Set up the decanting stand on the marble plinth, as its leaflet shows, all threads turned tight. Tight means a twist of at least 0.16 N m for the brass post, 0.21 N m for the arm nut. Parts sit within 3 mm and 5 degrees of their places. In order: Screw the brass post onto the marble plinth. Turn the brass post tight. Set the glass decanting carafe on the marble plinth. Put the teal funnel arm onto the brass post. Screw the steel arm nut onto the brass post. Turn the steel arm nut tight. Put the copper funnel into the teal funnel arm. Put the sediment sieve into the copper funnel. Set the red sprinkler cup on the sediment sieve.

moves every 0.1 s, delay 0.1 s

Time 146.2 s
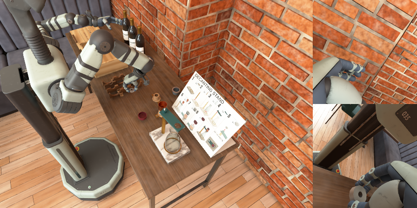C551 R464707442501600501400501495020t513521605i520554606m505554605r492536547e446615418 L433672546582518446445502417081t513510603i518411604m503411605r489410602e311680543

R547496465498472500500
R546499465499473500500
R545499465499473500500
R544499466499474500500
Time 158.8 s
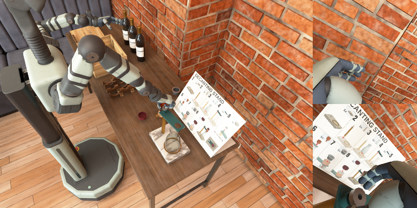C551 R507711416499600500595501531039t513513605i520565605m506565605r492534555e443606392 L433672546582518446445502417081t513510603i518411604m503411605r489410602e311679543

R499500499499445501500
R499500499499446501500
R499500499499445501500
R498500499499445501500
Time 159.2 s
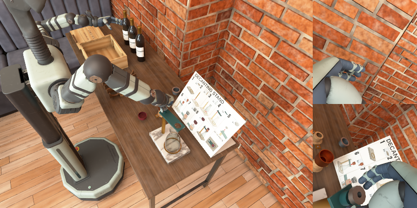C551 R507711416499600500545501589039t513513605i520565605m506565605r492534555e451613377 L433672546582518446445502417081t513510603i518411604m503411605r489410602e311679543

R498500499499446501500e527529497
R498500499499446501500
R497500499500446501500
R497500499499446501500
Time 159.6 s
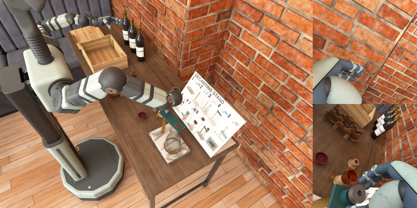C551 R507711416500600500468500595039t513513605i520565605m506565605r492534555e462624376 L433672546582518446445502417081t513510603i518411604m503411605r489410602e311679543

R497500499499446501500
R497500498499447501500
R497500498499447501500
R497499498498447500500
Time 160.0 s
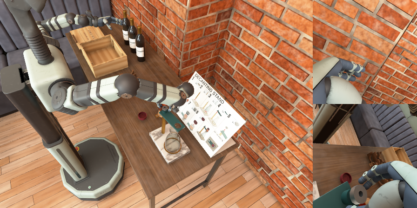C551 R507711415500600501410500543039t513513605i520565605m506565605r492534555e471638383 L433673546582518446445501417081t513510603i518411604m503411605r489410602e311679543

R497499498498446500500e504510535
R498499499498446500500e497499541
R499499499499448500500e491493547
R499498500499451500500e488494549
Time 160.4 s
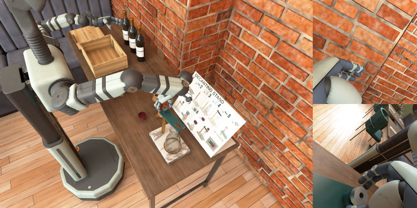C551 R507711414500600500409500458039t513513605i520565605m506565605r492534555e471641403 L433673546582518446445502417081t513510603i518411604m503411605r489410602e311680543

R498498499499461500500
R498499499499480500500
hold
R500501497500500500500
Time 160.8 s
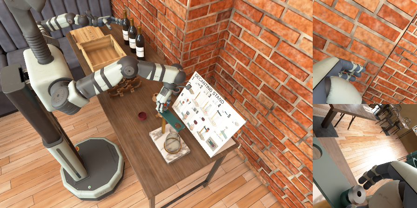C551 R506711414500600500436500423039t513513605i520565605m506565605r492534555e468641413 L433673546582518446445501417081t513510603i518411604m503411605r489410602e311679543

hold
Rt500503500i500497500m500497500
R498499499t500505500i500495500m500495500
Rt500505500
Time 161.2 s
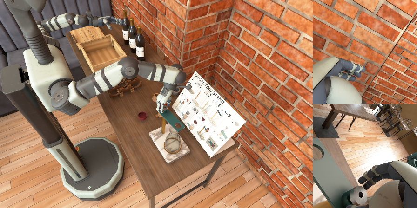C551 R507711414500600500436500423037t513514605i520564605m506564605r492534555e468641413 L433672546582518446445502417081t513510603i518411604m503411605r489410602e311679543

Rt500505500i500495500m500495500
Rt500505500i500496500m500495500
Rt500505500i500496500m500495500
Rt500505500i500496500m500495500
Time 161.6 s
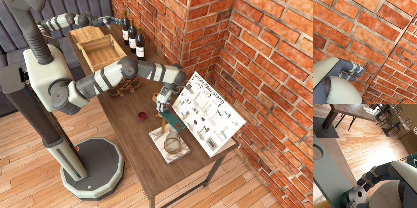C551 R507711414500600500436500423026t513520605i520558605m505558605r492534555e468641413 L433673546582518446445501417081t513510603i518411604m503411605r489410602e311680543

Rt500500499i500495500m500499500
Rt500503499i500499500m500499499
Rt500509498i499498499m500496498r500500499
Rt501515497i499496499m499494498r500500497
Rt501511498i499496499m500495499
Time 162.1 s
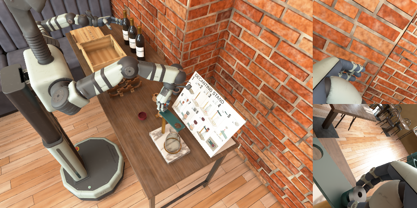C551 R507711414500600500436500423022t513522604i520556605m506556605r492534555e468641413 L433672546582518446445501417081t513510603i518411604m503411605r489410602e311680543

Ri499495499
R498500497500502500500t501510497r500500498
R499500497500506500500t501511497m500494498r500500498e499496498
R499500497501512500500r500500498
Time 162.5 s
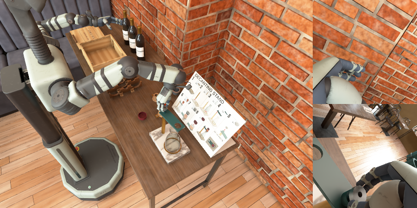C551 R507711414500600500433500426021t512522604i520556605m506556605r492534551e468640412 L433673546582518446445501417081t513510603i518411604m503411605r489410602e311680543

R499500498501523500500t501513497r500500498
R499500498501538500500t502513497m499494498r500500498
R498500498501549500500t502514496i500495498r500501498
R499500498502554500500i500494498r500501498
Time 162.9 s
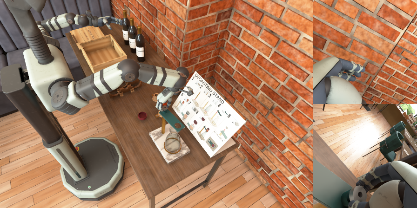C551 R507711414500600500409499458021t512522605i520556605m505555605r492534549e469638405 L433673546582518446445501417081t513510603i518411604m503411605r489410602e311680543

R499500499501555499500t503515496
R499500499501555499500r500501499
R499500499501554499500
R499501499501554499500
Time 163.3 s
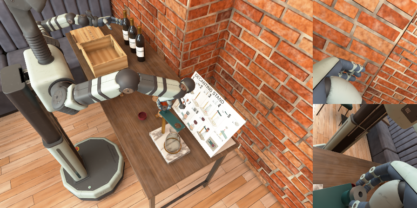C551 R507711415500600500406500534020t512523604i521555605m505555605r492535547e470636388 L433672546582518446445502417081t513510603i518411604m503411605r489410602e311680543

R500501499501555499500
R500500500501555499500
R501501499501555499500
R501501499501554499500
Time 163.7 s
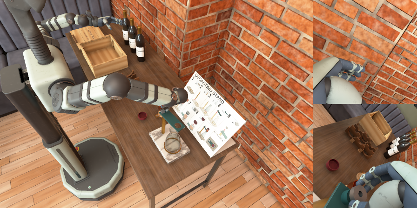C551 R507711416500600499458500591020t512523604i521556605m505555605r492535547e463627373 L433672546582518446445502417081t513510603i518411604m503411605r489410602e311679543

R501500499501554499500
R501500499501554499500t504513496i498493498r500501499
R501500499501554499500
R501499499501553498500
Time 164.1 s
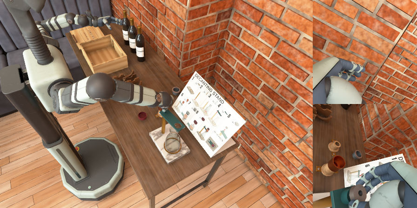C551 R507711416499600499544501590019t513523604i520556605m505554605r492536547e451617364 L433672546582518446445502417081t513510603i518411604m503411605r489410602e311679543

R501499499501554498500
R501499500501554498500e493483531
R501498500502554498500
R501498500502554498500
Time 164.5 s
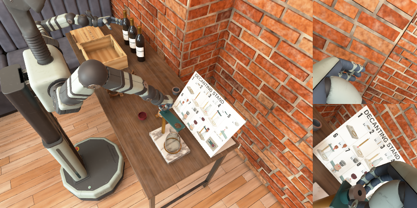C551 R507711415499600499591501542019t514523604i520556605m505553605r492536546e448612371 L433672546582518446445502417081t513510603i518411604m503411605r489410602e311679543

R502498501502554499500
R502498501502554499500
R501498500502555499500
R501498500501555499500
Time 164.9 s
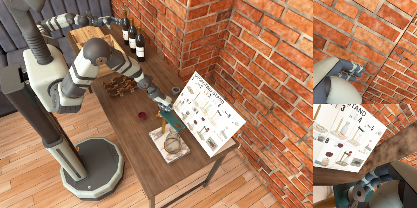C551 R506712414499600500590501457019t512522604i520555605m505553605r492536546e447610401 L433673546582518446445501417081t513510603i518411604m503411605r489410602e311679543

R501499500501555499500
R501499499502555499500
R500499499502555499500
R500499499502555500500
